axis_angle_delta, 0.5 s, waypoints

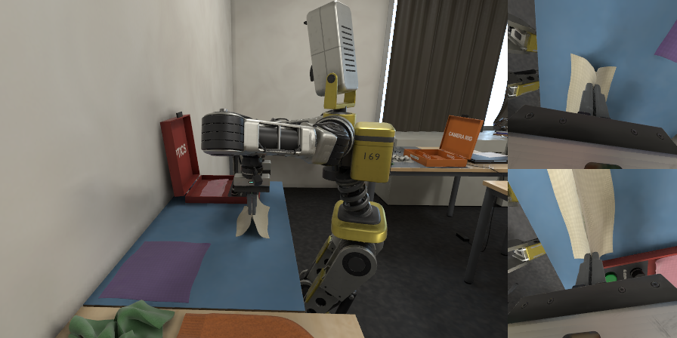R 328 3 78, 0 1 -100, 95 31 0, 2. L 278 175 79, 0 0 -100, 95 31 0, 2. Base. Camera -20 959 466, 33 -90 -28, -94 -35 0

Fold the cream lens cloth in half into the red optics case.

right position: 1.0 0.2 4.2; rotation: -0.96 0.27 -0.04 0.1; gripper: 0.4
left position: 0.9 0.1 4.2; rotation: 0.93 0.35 0.06 0.1; gripper: 0.0
base: 0.0 0.0 0.0
